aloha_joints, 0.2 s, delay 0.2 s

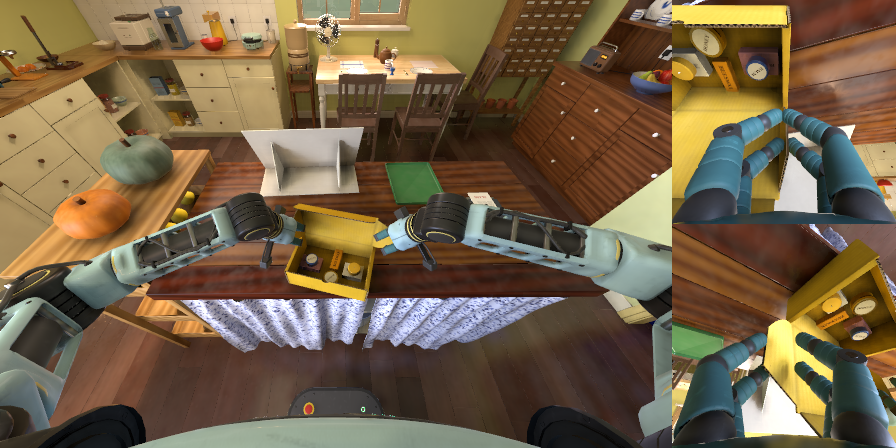R joints 72 57 -85 125 53 -68 -47, 478 -141 1074, 46 18 -87, -48 88 -7, 29, tips 18 -25 131, 19 20 131, -19 20 131, -19 -21 130. L joints 52 46 -66 119 42 -79 -38, 500 124 1062, 49 -12 -86, 25 97 0, 0, tips 19 5 130, 19 -9 130, -19 -7 130, -19 9 131. Torso joints 851. Base. Head 0 50. Camera 131 1 1546, 64 0 -77, 0 -100 0
[0.913, 0.806, -1.145, 2.085, 0.731, -1.382, -0.663, 0.00, 0.019, 0.005, 0.130, 0.019, -0.009, 0.130, -0.019, -0.007, 0.130, -0.019, 0.009, 0.131, 1.260, 0.999, -1.487, 2.188, 0.932, -1.185, -0.814, 0.26, 0.018, -0.025, 0.131, 0.019, 0.020, 0.131, -0.019, 0.020, 0.131, -0.019, -0.021, 0.130, 0.851, 0.000, 0.000, 0.000, 0.002, 0.872]

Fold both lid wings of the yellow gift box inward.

[0.946, 0.950, -1.126, 2.000, 1.022, -1.150, -1.265, 0.00, 0.019, 0.003, 0.130, 0.019, -0.005, 0.129, -0.019, -0.003, 0.129, -0.019, 0.004, 0.129, 1.326, 1.146, -1.442, 2.221, 1.197, -1.126, -1.254, 0.00, 0.018, -0.010, 0.126, 0.019, 0.001, 0.122, -0.019, 0.001, 0.122, -0.019, -0.001, 0.122, 0.851, 0.000, 0.000, 0.000, 0.002, 0.872]
